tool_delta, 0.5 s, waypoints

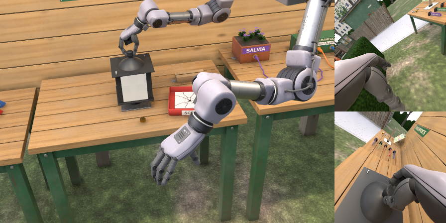R -207 750 1580, 0 100 0, -100 0 7, 21, tips 15 29 124, 22 65 125, 5 64 125, -12 42 56, -28 39 51. L -6 681 724, 0 100 0, 93 0 36, 96, tips 15 12 123, 26 -105 124, 5 -106 125, -16 -106 122, -40 -102 103. Base. Camera 1026, -3 57 82, 100 4 0

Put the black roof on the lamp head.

R500501502500500500501t500499500i500501500m500501500r500500501l500500501 L500500500 B500500500
